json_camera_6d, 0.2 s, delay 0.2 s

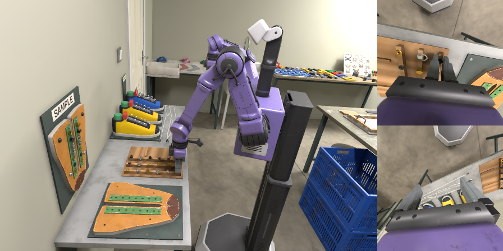R 122 -250 1377, -8 89 45, -25 42 -87, 94. L -47 196 1095, -8 89 45, 4 45 -89, 12. Base. Camera 707, 8 -89 -45
{"right": {"position": [0.122, -0.250, 1.377], "rotation": [0.966, 0.180, -0.187, -0.248, 0.420, -0.873], "gripper": 0.094}, "left": {"position": [-0.047, 0.196, 1.095], "rotation": [0.996, 0.054, 0.068, 0.036, 0.454, -0.890], "gripper": 0.012}, "base": [0.000, 0.000, 0.000]}

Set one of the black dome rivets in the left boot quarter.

{"right": {"position": [0.123, -0.250, 1.376], "rotation": [0.966, 0.181, -0.187, -0.248, 0.420, -0.873], "gripper": 0.094}, "left": {"position": [-0.072, 0.184, 1.051], "rotation": [0.996, 0.054, 0.068, 0.036, 0.455, -0.890], "gripper": 0.000}, "base": [0.000, 0.000, 0.000]}
